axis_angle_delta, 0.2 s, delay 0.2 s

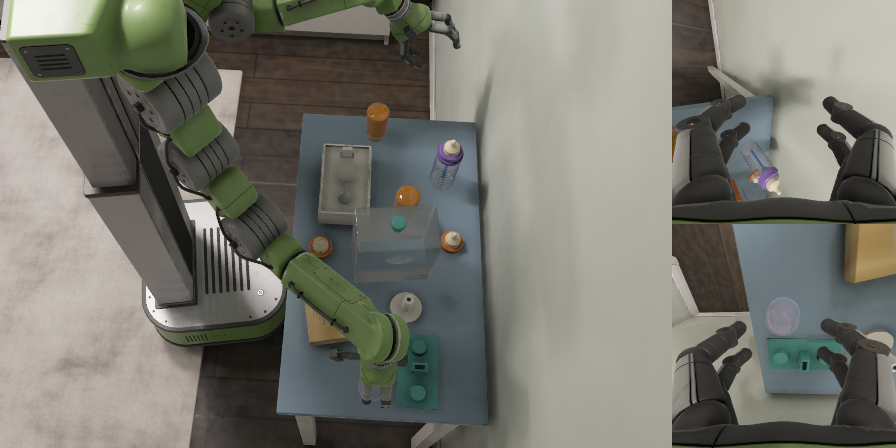R 416 -554 96, 3 -5 -100, 18 98 -5, 83, tips 18 -49 146, 18 49 147, -18 49 146, -18 -49 146. L 654 166 206, 63 -9 -77, 77 -4 63, 85, tips 19 51 146, 18 -50 147, -18 -50 147, -18 50 147. Base. Camera 285 -808 1407, 6 41 -91, 99 -12 1

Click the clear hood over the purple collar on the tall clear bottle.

right position: -0.5 -0.5 -1.3; rotation: 0.89 0.45 0.06 3.5; thumb: 0.0 0.0 0.0; index: 0.0 0.1 -0.1; middle: 0.0 0.0 0.0; ring: 0.0 0.0 0.1
left position: -0.1 0.0 0.0; rotation: -0.78 -0.27 0.56 0.1; gripper: 8.5; thumb: 0.0 0.0 0.0; index: 0.0 -0.1 0.0; middle: 0.0 0.0 0.0; ring: 0.0 0.0 0.0
